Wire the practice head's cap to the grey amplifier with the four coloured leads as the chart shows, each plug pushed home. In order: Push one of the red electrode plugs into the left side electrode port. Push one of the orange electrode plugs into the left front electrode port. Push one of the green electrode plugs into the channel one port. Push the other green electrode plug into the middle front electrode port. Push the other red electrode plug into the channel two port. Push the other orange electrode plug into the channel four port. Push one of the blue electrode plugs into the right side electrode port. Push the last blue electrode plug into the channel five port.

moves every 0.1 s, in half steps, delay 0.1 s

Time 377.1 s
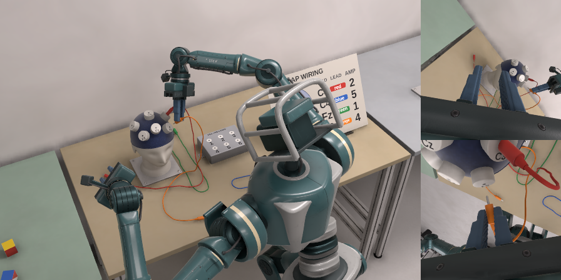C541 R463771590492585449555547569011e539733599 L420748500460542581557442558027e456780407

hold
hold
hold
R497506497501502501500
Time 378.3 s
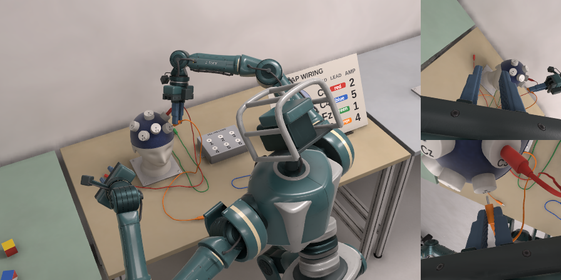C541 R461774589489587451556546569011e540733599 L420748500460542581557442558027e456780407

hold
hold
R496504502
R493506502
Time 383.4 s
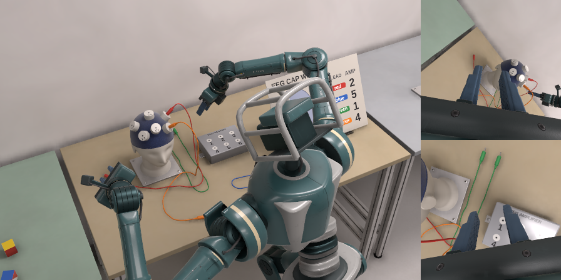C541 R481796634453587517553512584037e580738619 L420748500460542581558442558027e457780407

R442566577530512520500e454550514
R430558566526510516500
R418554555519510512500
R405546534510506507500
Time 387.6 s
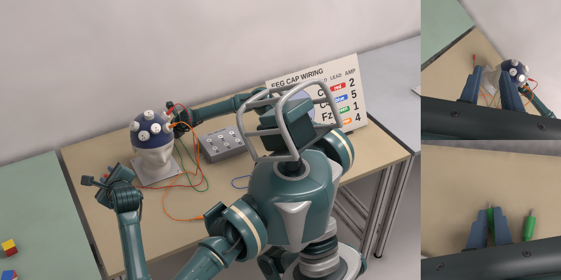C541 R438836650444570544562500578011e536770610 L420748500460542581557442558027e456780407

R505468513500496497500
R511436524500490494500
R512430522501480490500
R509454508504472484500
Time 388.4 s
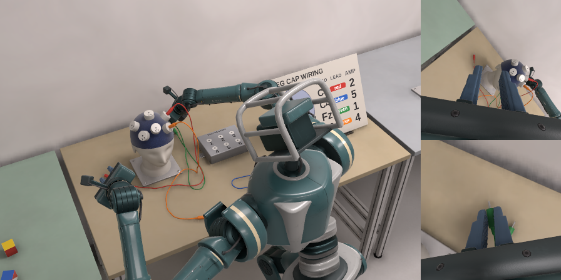C541 R442820652445578530536490593011e543765614 L420748500460542581557442558027e456780407

R511466491505464486500
R512468490504464487500
R512468490505464489500
R511468491505464489500
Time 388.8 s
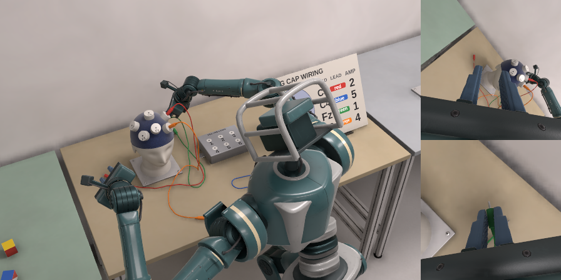C541 R444813650447583518510485598011e544763615 L420748500460542581557442558027e456780407

R512466490505464489500
R512466487507462490500
R512466490508462491500
R514466491507462493500
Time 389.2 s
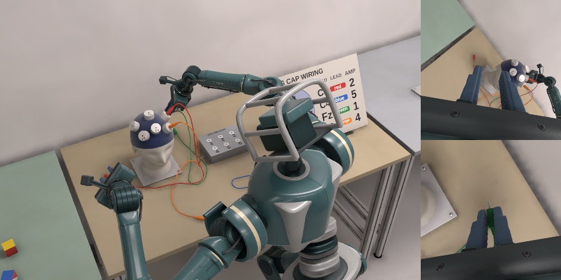C541 R446807648449585510486481597011e543762615 L420748500460542581557442558027e456780407

R514466488507462493500
R514464488508464494500
R515464490510464495500
R518464489511464497500
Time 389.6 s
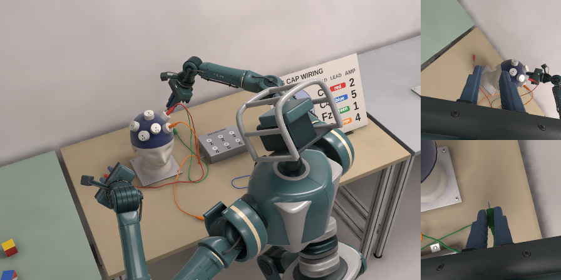C541 R449800646452588501459477588011e543759614 L420748500460542581557442558027e456780407

R518464489511464497500
R518464489513464495500
R520464491514464497500
R522464494515464498500
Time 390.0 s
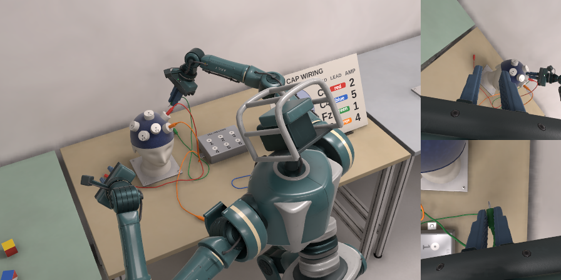C541 R453792644455589497437471572011e544756614 L420748500460542581557442558027e456780407

R528466496517466499500
R530470498517466499500
R535478497518468501500
R541490494520468499500
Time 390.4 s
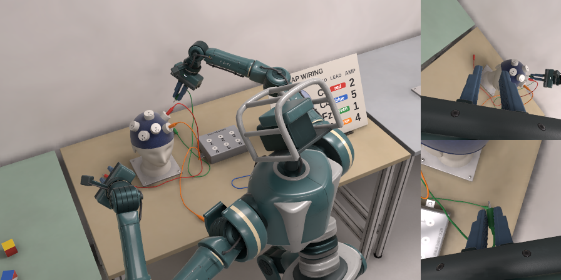C541 R459785643457590497421464549011e549752615 L420748500460542581557442558027e456780407

R544500491523470499500
R542506484523470499500
R540512480525472499500e559490516
R537514478525474499500
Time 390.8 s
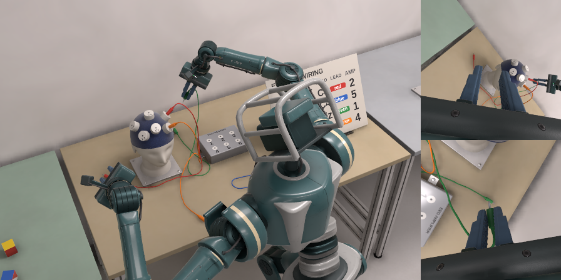C541 R467784641457590502412458523011e561751620 L420748500460542581557442558027e456780407

R536516476528474499500
R536516476530476498500
R535516475530478498500
R535518475531478496500
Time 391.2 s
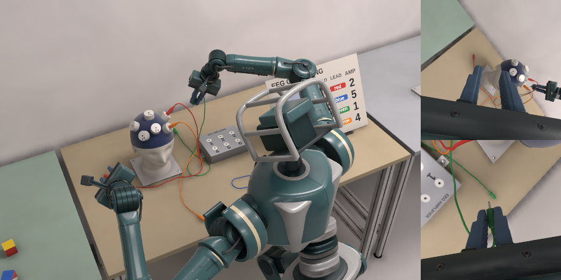C541 R476788635457589514410457495011e575749623 L420748500460542581557442558027e456780407

R532518475531480496500
R530522476531482493500
R528526479532484492500
R525528479534484490500
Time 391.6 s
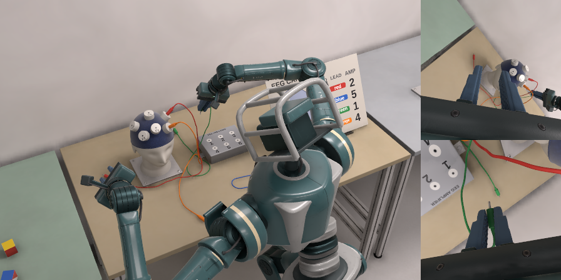C541 R482791630456586527411463475011e580749623 L420748500460542581557442558027e456780407

R522532482534486490500
R518536487534488490500
R511540491534488488500
R505542494534490488500e472494495
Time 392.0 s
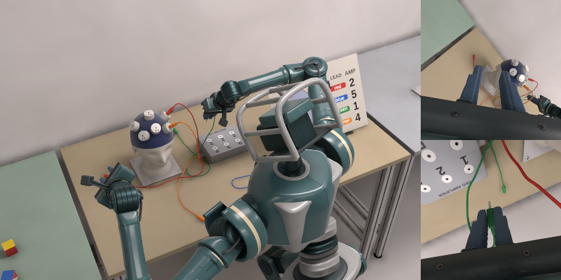C541 R487798626459580543412478458011e581748623 L420748500460542581557442558027e456780407

R503546497532490486500
R501550499529492486500
R500558500517496491500
R500562500
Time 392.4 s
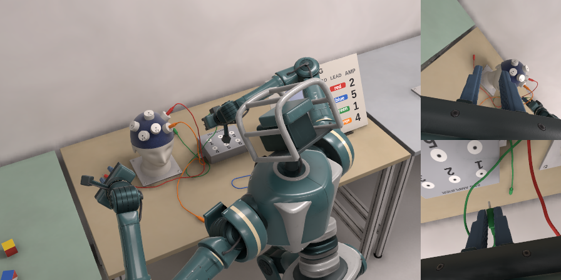C541 R487808626463572558414498448011e574748622 L420748500460542581557442558027e456780407

R500540500
R500514500500500500500
hold
hold
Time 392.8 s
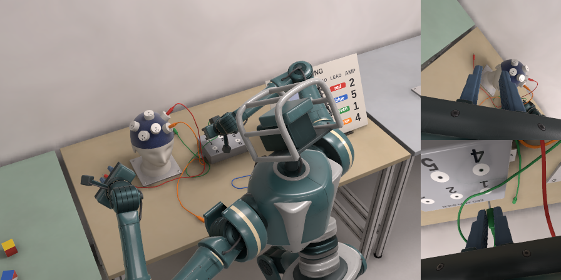C541 R487816626464571560415500448011e571752623 L420748500460542581557442558027e456780407

R500506506
R499512510
R500516508
R500514506
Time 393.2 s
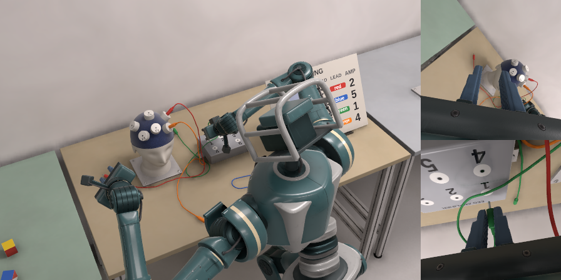C541 R487818627464571560415500448011e571753623 L420748500460542581557442558027e456780407

R500510503
hold
hold
hold
R500506497
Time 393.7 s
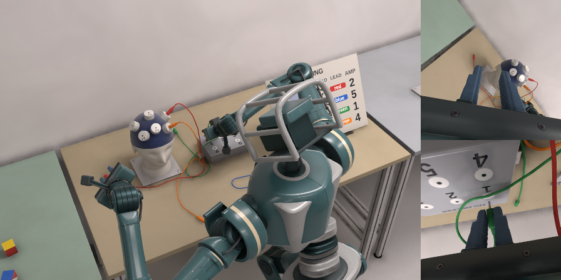C541 R487820628464571560415500448011e570754624 L420748500460542581557442558027e456780407

R500512497
R501514499
R500512500
R500512500
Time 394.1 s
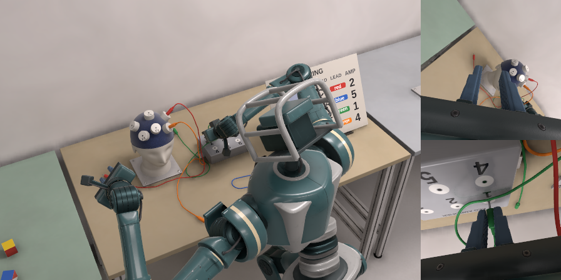C541 R487822627464571560415500448011e570755624 L420748500460542581557442558027e456780407

R500512500
hold
hold
hold
R500516500
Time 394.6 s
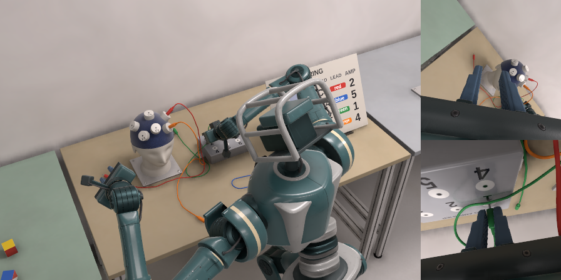C541 R487823627463570561415500448011e569756624 L420748500460542581557442558027e456780407

R500526500
R500528500
R500532500
hold
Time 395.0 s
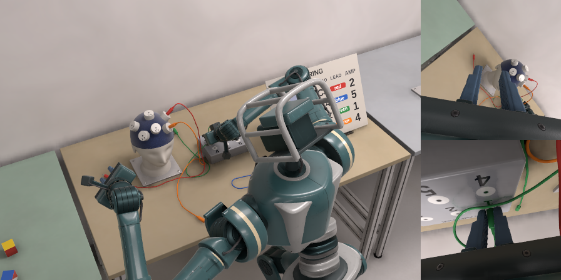C541 R487825627463569562414500448011e569758624 L420748500460542581558442558027e456780407

R500524500
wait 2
R500514500
R500506500
R501500499
R501498499
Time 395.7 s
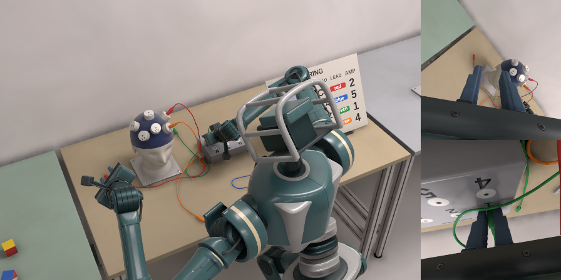C541 R487825627463570561414500448011e569757624 L420748500460542581557442558027e456780407

hold
hold
R500498497500500500516
hold
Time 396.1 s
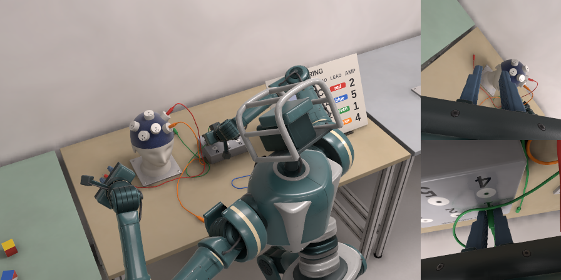C541 R487825627463571560415500448011e569757624 L420748500460542581557442558027e456780407

hold
hold
hold
hold
R516468474500500500506
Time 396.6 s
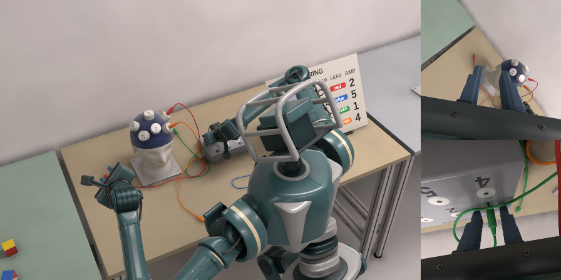C541 R487825627463571560415500448027e569757624 L420748500460542581557442558027e456780407

R534434447e518456492
R540420436499500501500
R539426441493502504500
R535432459482504511500
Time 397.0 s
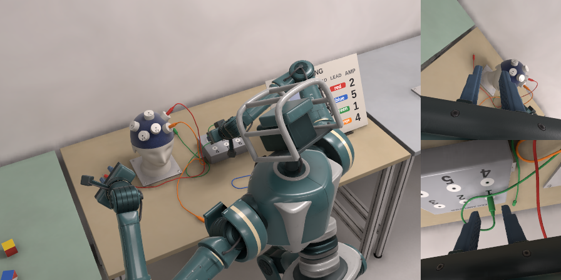C541 R492814618463571560415499448033e572750623 L420748500460542581557442558027e456780407

R530434479472506515500
R526434502468508517500
R523434519467508515500
R521436530465508514500
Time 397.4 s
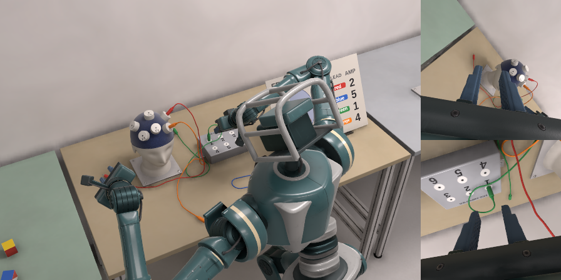C541 R499800613458576549414482453033e586747623 L420748500460542581557442558027e456780407

R520438538465510514500
R517440543465512511500
R514440546466514510500e538502492
R513442548468516508500e525498493
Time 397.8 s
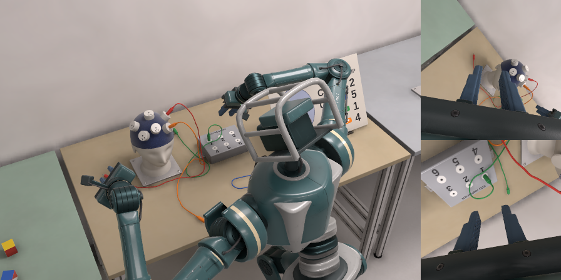C541 R503786620452582531414463466033e601750622 L420748500460542581557442558027e456780407

R512442549466516507500e513496495
R507444554466518504500
R502444554469520504500
R492446555470522502500
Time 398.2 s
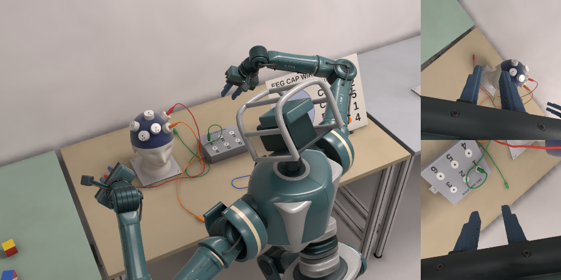C541 R506774631451586516413452487033e604749621 L420748500460542581557442558027e456780407

R483452556470524502500
R468462555472526501500
R455472551473528499500
R445488544476528499500
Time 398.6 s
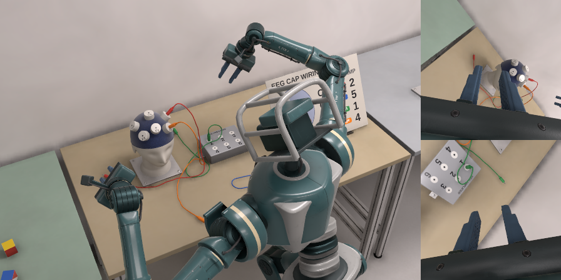C541 R503764642451587505414451513033e596746621 L420748500460542581557442558027e456780407

R438500537479530499500
R434510529479532499500
R433516522479532499500
R434524518482534499500
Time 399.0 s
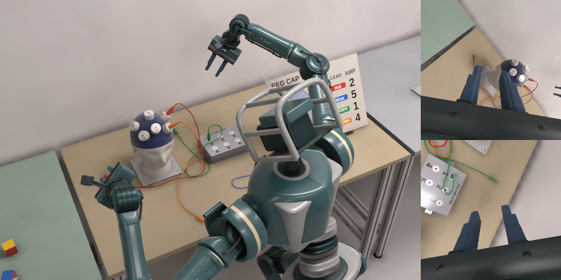C541 R490763650452588500419456539033e579743621 L420748500460542581557442558027e456780407

R441526513484532499500
R465516508492520500500
hold
hold
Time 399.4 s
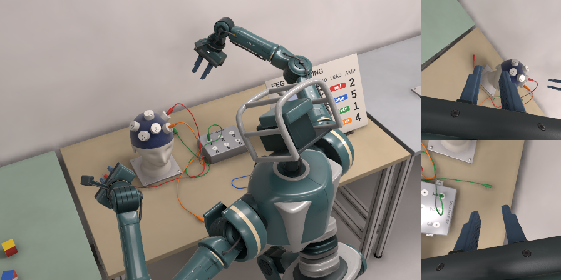C541 R479767653453588499429463560033e566744619 L420748500460542581557442558027e456780407

hold
R477512504494514500500
R455528507487528499500
R445538509484534499500
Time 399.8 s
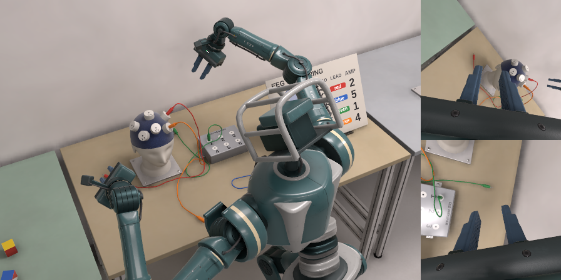C541 R477768654452588500432463563033e565744619 L420748500460542581558442558027e456780407

R448538509486536500500
R455540507489538500500
R459544506490538502500e473508491
R463546504490536502500
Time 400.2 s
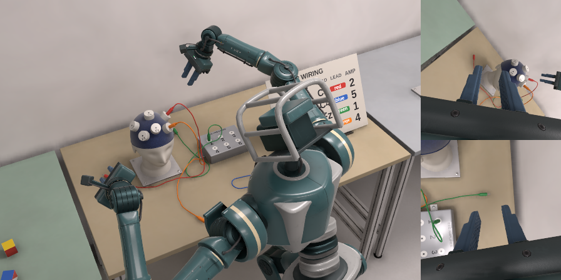C541 R465777656453588503454472584033e552748616 L420748500460542581557442558027e456780407

R469546504490536502500
R472548501492536503500
R476550499492536503500
R480550501492536506500
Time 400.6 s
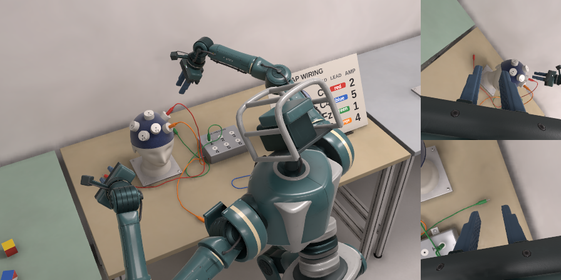C541 R459786656453588509475477594033e549750615 L420748500460542581557442558027e456780407

R483552501492538506500
R487552499493538504500
R490550496493536504500
R493552496493536507500
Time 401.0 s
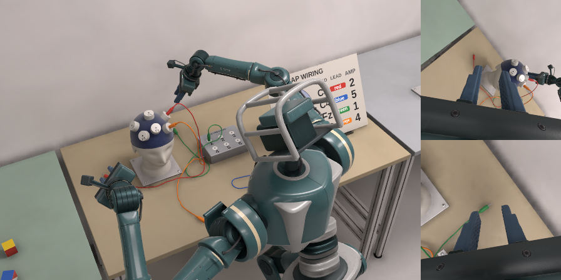C541 R455797656453587516502483598033e549753616 L420748500460542581557442558027e456780407

R494552497493538507500
R494552497493538507500
R493550496495538509500
R496550496495538509500
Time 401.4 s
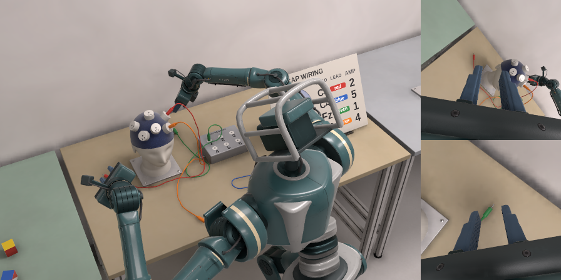C541 R454808655454585524529489595033e549755616 L420748500460542581557442558027e456780407

R496550496495536509500
R496550496496536510500
R497552497496536510500
R499554499496530510500
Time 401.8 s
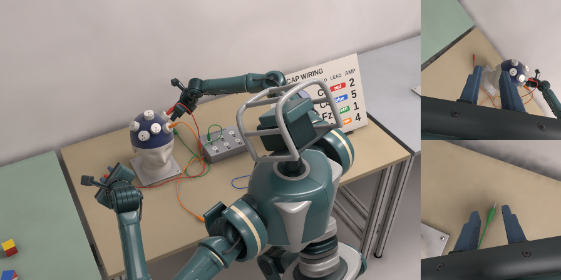C541 R453818655456583533554495584033e547757615 L420748500460542581557442558027e456780407

R500554500496524507500e486530500
R500532500499514504500
R500512500
hold
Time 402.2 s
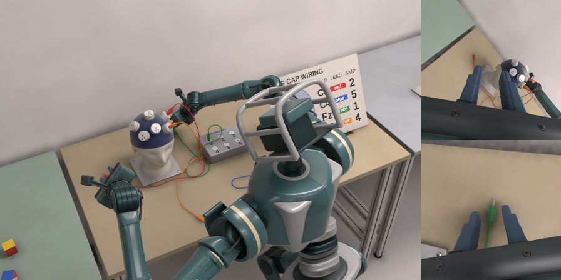C541 R452829655458582539568500573033e545761615 L420748500460542581557442558027e456780407

hold
R494520500499506499500
R490536502499512499500
R492538500500514500500
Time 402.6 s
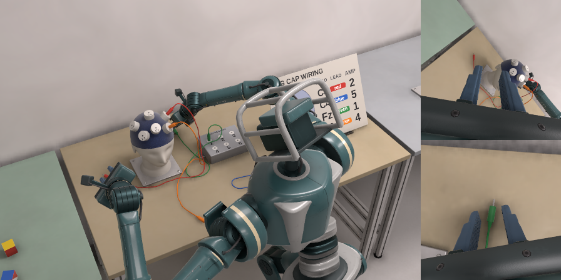C541 R452830655458582540569500572033e543762614 L420748500460542581557442558027e456780407

R497524503500512500500
R500512500
hold
hold
